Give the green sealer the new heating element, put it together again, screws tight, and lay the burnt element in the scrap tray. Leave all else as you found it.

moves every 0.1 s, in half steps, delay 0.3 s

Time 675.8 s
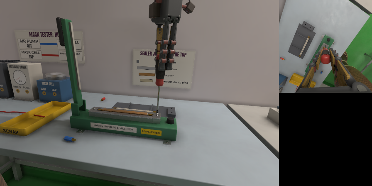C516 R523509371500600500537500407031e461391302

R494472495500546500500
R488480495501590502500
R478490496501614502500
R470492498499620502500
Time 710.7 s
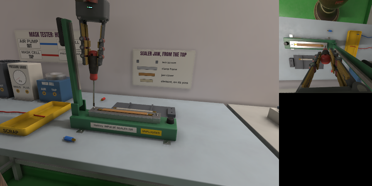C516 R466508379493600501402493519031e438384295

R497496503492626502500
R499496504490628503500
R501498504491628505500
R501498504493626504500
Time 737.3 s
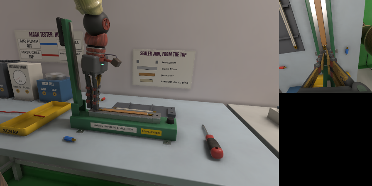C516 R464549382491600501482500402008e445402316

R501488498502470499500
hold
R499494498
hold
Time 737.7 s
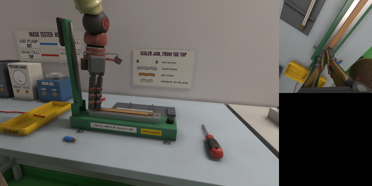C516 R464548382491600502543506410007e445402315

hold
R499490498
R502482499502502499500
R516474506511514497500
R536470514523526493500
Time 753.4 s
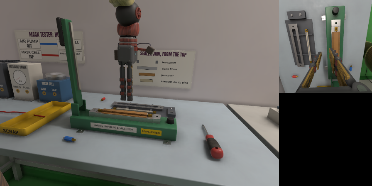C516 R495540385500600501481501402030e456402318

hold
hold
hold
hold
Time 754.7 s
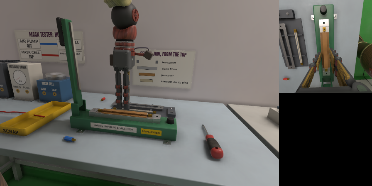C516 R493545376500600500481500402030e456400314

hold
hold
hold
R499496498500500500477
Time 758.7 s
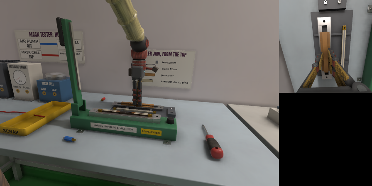C516 R505562430500600500481500402020e467436350

hold
hold
R497490497
R496480495
R494464481
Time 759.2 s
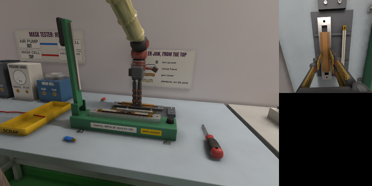C516 R505562430500600500481500402028e467436350

R492452459
R486442427
R482436403
R479438389
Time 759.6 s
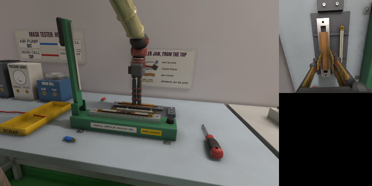C516 R504558428500600500481500402028e466433348

R476444386
R473454383
R473464381
R470480378
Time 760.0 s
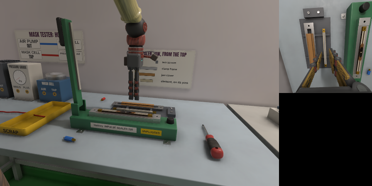C516 R501546408500600501481501402028e462416335

R470496384
R477508417
R487512458
R494510487
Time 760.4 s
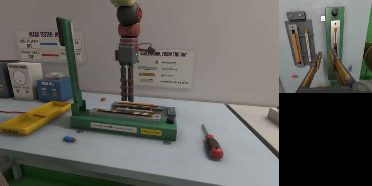C516 R495541384500600501481501402028e457402318

hold
hold
hold
hold
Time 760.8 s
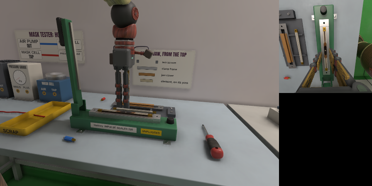C516 R493543377500600500481500402028e455399313

hold
hold
hold
hold
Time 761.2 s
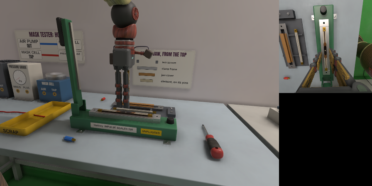C516 R493543376500600500481500402028e455399313

R499510498
R499524498
R497532497
R498526499499500498489
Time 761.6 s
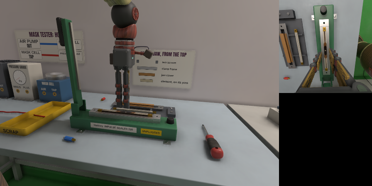C516 R493543376500600500481500402028e455399313

R498516499
R498508499
R497502497
hold
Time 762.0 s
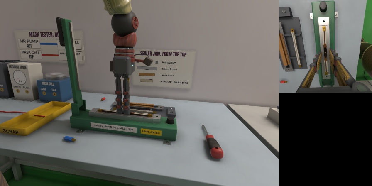C516 R493550377500600499481499402028e457402316

hold
R499496498502500499483
hold
hold
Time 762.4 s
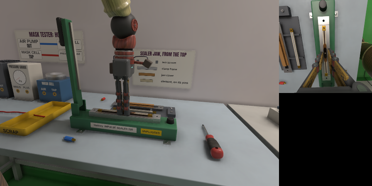C516 R493551376500600500481500402017e457403317

Re507498517
hold
hold
R498494499
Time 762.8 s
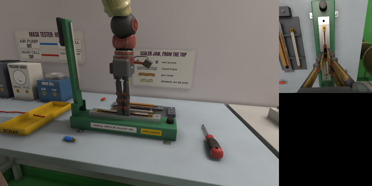C516 R493551376500600500482500402012e457403316

R498490499
R498484499
R499478498
R499476498
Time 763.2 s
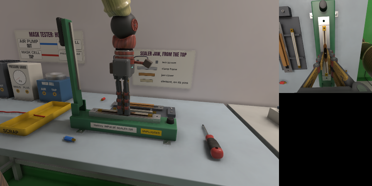C516 R493550376500600500481500402011e457402317

R499482496
R497490497
hold
hold
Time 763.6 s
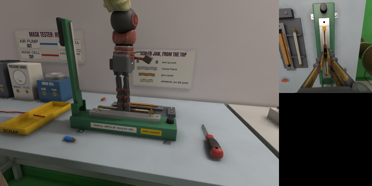C516 R493547377500600500481501402011e456401315

R493486496500498500500
R483474493504494499500
R456462480509486495500
R427462465512478492500
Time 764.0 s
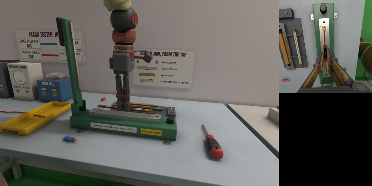C516 R493546376500600500482500402011e456400315

R401468454514474492500
R388480454516474491500
R384492453515472494500
R384500455513472496500
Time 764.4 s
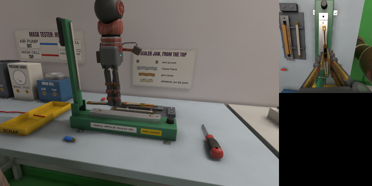C516 R483540372504600507493507401011e449394307

R383504458512472498500e454484451
R380506463512470498500e460488458
R380506467511468501500e464494465
R377510474511466501500e469500474
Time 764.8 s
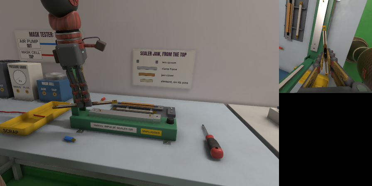C516 R459539363507598519513518402011e436388292

R376512483507464502500e472504490
R375514495504460501500e474506510
R378514518500454500500
R384514539497450497500
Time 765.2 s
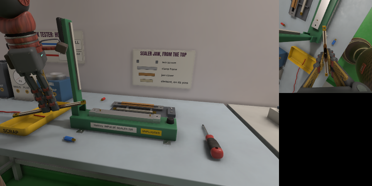C516 R435541357504596528535525410011e428386283

R402516565492446494500
R426516587487446491500
R454516605481448491500
R476516614478450490500
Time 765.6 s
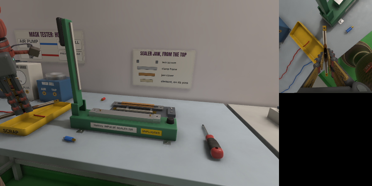C516 R411544362498596527562523425011e422388289

R494520612476450490500
R503524599476452490500
R506526563484464494500
R504522528493478498500
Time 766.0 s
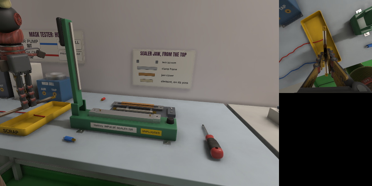C516 R403549383497599511586508450011e417395310

R505512503499490498500
hold
hold
hold
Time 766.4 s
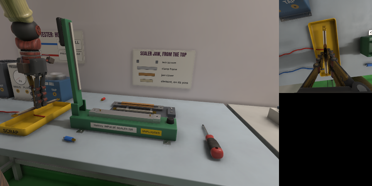C516 R403554395500600500596500471011e415404327

hold
hold
hold
R504496499
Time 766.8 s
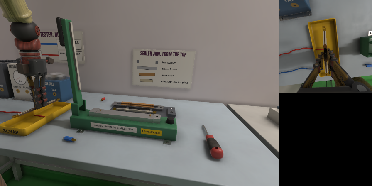C516 R403554395500600500596500471011e415405328

hold
hold
hold
R501510498
R501526498
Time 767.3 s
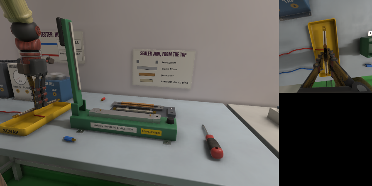C516 R404554395500600500596500471011e415405328

R501536498501498502500
R502536499
R503530497
R503522497
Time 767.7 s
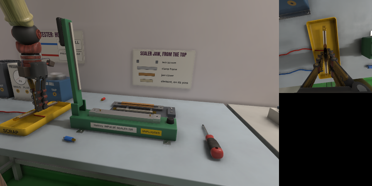C516 R404558395500600500596500471011e414406330

R501512498
R501506498500500500517
hold
R502498499
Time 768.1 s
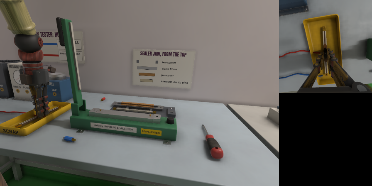C516 R404564395500600500596500472011e414410333

hold
hold
hold
hold
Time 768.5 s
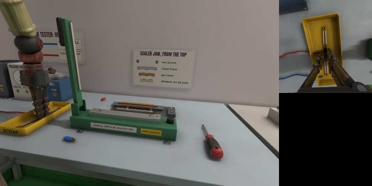C516 R404565395500600500596500472016e414411334

hold
R501490498
R502480499502500499500
R507460510506508500500
R516444525511518503500
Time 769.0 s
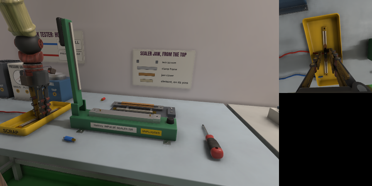C516 R404565396500600500596500472028e414411334

R530434552518528505500
R543432575525534505500
R555434592527538507500
R559440593525538507500
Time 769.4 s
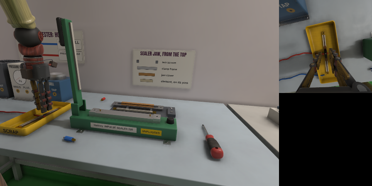C516 R405557399499600506593503464028e415407330

R567446591523538508500
R572448589521540508500
R583456582519542509500
R593462573517542507500
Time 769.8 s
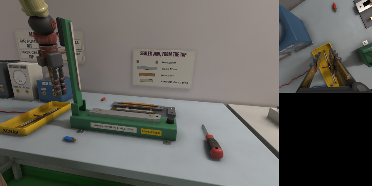C516 R416545418498597523581515443028e421403327

R606474556511544509500
R616482540507546508500
R622498518501546510500
R622506497497544509500
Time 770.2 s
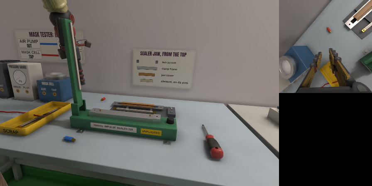C516 R433537434501594535560528425028e428404329

R620518477492542509500
R617524465490540507500
R611532452485536506500
R607534445481534508500
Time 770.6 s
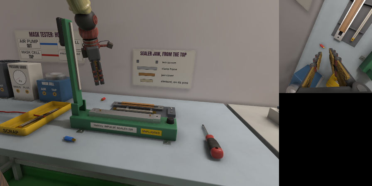C516 R458537437505594534531530410028e438406332

R601538439479532508500
R598542435478532509500
R593546433476532509500
R583546436474528512500
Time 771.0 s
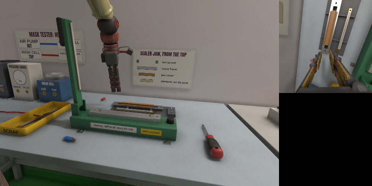C516 R481544428506598521505521402028e448410334

R557538454479518508500
R530528474489506503500
R507512489
R496500495498500499500
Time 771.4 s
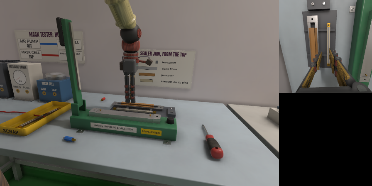C516 R499554415501600504483504401028e461418338

hold
R498498499500500500500
hold
R499496498
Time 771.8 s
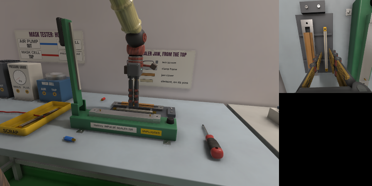C516 R501557413500600500482500402028e464421339

hold
hold
hold
hold
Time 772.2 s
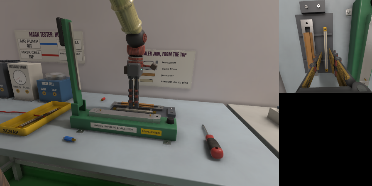C516 R501557413500600500482500402028e464421340

R497496497
R495496497
hold
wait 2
R499510496
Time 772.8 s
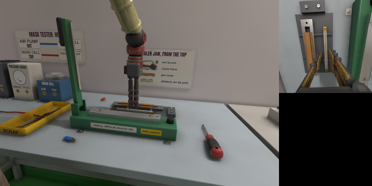C516 R501557413500600500482500402028e464421340

R499522496
R498528494
R501522498500500500489
R499516496
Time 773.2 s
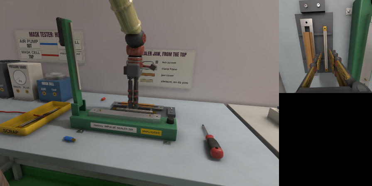C516 R501559413500600500482500402028e464421340

R499510496
hold
hold
R498496499499500498475
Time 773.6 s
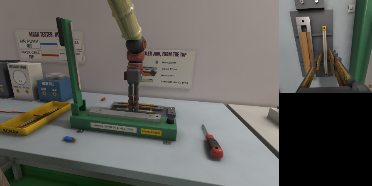C516 R501564413499600500482500402028e465425342

R498496499
hold
hold
hold
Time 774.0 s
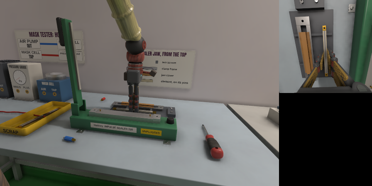C516 R501564413500600500482500402012e465425342

hold
hold
R499490498
R499484498
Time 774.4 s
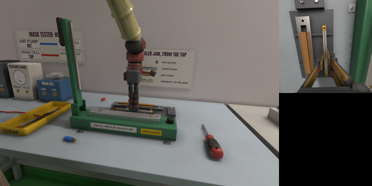C516 R501564413500600499482499402011e465425342

R499476498
R497474497
hold
hold
hold
